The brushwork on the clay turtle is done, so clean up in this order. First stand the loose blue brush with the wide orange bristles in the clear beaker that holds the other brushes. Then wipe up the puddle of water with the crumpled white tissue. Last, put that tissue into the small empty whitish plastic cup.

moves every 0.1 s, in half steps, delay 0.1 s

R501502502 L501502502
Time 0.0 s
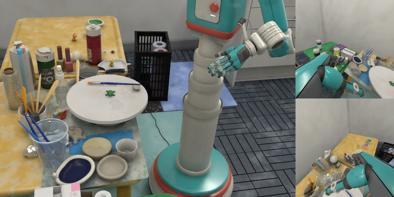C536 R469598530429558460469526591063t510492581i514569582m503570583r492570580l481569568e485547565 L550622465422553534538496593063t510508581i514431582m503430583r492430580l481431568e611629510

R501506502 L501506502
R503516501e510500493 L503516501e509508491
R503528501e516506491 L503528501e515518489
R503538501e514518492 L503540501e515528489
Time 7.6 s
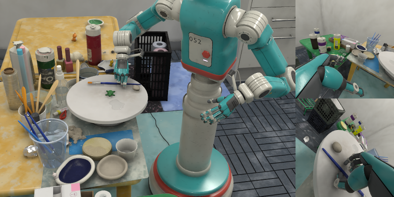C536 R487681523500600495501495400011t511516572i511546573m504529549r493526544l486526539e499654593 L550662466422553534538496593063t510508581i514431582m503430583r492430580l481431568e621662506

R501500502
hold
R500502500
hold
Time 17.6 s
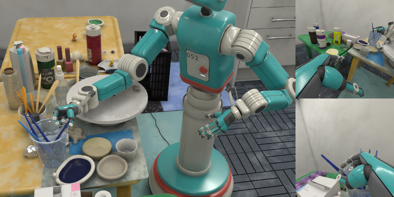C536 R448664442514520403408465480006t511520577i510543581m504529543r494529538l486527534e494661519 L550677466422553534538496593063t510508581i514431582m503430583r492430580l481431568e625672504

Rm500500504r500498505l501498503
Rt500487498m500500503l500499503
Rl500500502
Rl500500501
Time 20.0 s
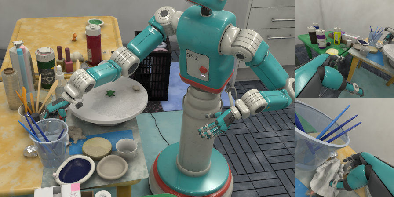C536 R436684466492595470403486480031t510503582i510559583m504528549r494526544l486526540e487658524 L550677466422553534538496593063t510508581i514431582m503430583r492430580l481431568e625672504

hold
hold
hold
hold
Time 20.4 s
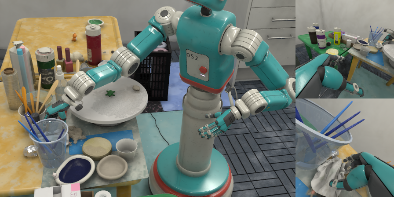C536 R435685465492595470403486480031t510503582i510559583m504528549r494526544l486526540e488658524 L550677466422553534538496593063t510508581i514431582m503430583r492430580l481431568e625672504

R502500505
hold
R502500505
hold
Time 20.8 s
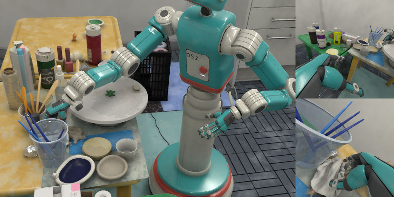C536 R436685466492595470403486480031t510503582i510559583m504528549r494526544l486526540e488659524 L550677466422553534538496593063t510508581i514431582m503430583r492430580l481431568e625672504

hold
hold
hold
hold
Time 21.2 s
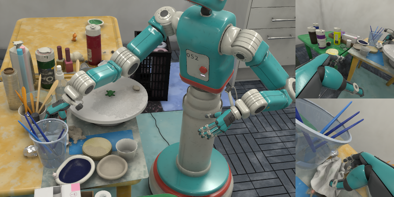C536 R436685466492595470403486480031t510503582i510559583m504528549r494526544l486526540e487659524 L550677466422553534538496593063t510508581i514431582m503430583r492430580l481431568e625672504

Re489488505
Re483484510
Re482482508
Re484480507
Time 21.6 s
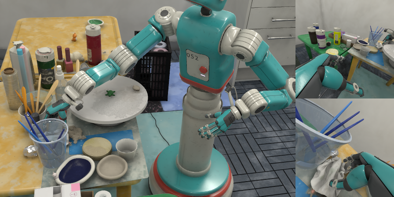C536 R436685466492595470403486480031t510503582i510559583m504528549r494526544l486526540e485658526 L550677466422553534538496593063t510508581i514431582m503430583r492430580l481431568e625672504

Re485478505
Re488478503
Re490478502
Re489478500
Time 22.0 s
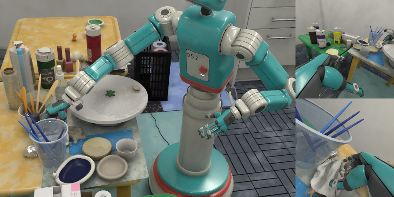C536 R436685466492595470403486480031t510503582i510559583m504528549r494526544l486526540e482654528 L550677466422553534538496593063t510508581i514431582m503430583r492430580l481431568e625672504

hold
hold
hold
R503516503
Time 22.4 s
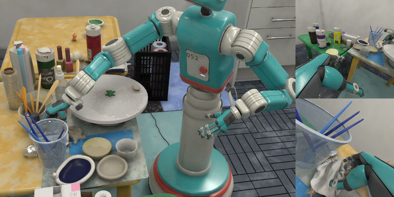C536 R436685466493595470403486480031t510503582i510559583m504528549r494526544l486526540e480652529 L550677466422553534538496593063t510508581i514431582m503430583r492430580l481431568e625672504

R503530501
R502536499
R502536499
R501530502
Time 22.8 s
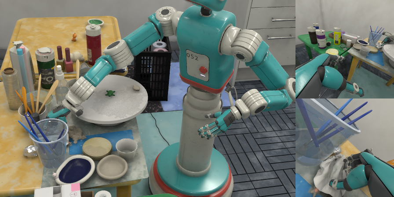C536 R435690465493595470403486480031t510503582i510559583m504528549r494526544l486526540e482653527 L550677466422553534538496593063t510508581i514431582m503430583r492430580l481431568e625672504

R502524504
R502514504t500506500i500494500m500500499r500500499l500500499
Rt500511500i500489500m500500498r500500498l500500498
Rt500511499l501500498
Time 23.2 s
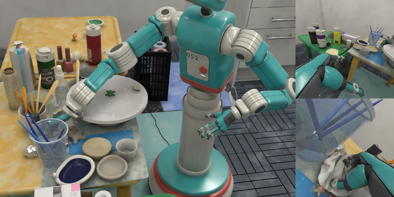C536 R435695465493595470403486480026t510506582i510556583m504529549r494526543l486526539e485653523 L550677466422553534538496593063t510508581i514431582m503430583r492430580l481431568e625672504

Rt500509499i500492499m500500498r500500498
Rt500507499i500494499m500500498r500500498l500500498
Rm500500498
R504500505t500502500r500501499
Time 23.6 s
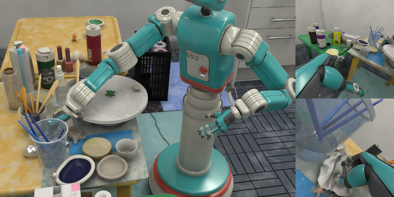C536 R435695465493595470403486480011t510516582i510546583m504528546r494526541l486526537e486653523 L550677466422553534538496593063t510508581i514431582m503430583r492430580l481431568e625672504

R505500506r500501500
Rm500500501r500501501l500500501
hold
Rm500500502r500500502l500500502
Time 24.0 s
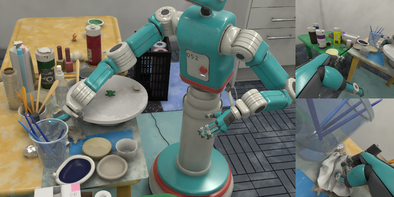C536 R435695465492595470403486480008t510518582i510544582m504528546r494527541l486526537e485654524 L550677466422553534538496593063t510508581i514431582m503430583r492430580l481431568e625672504

hold
Rt500505499i501495499
R503504503t501512497i502488497m500501499r500500499l500500499
R503506503t502519493i503482493m500500498r500500498
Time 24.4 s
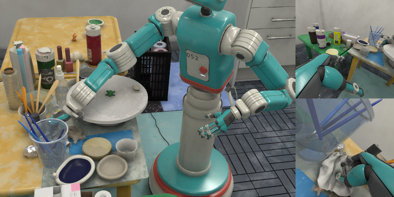C536 R435695465493595470403486480004t510521581i511542582m504528547r494527542l486526538e485654524 L550677466422553534538496593063t510508581i514431582m503430583r492430580l481431568e625672504

Rt501517493i502485493l501500498
R502490505t501514494i502488494m500500498r500500498
R502470505i502487494m500500498l501501498
R504450509m500500498r500500498
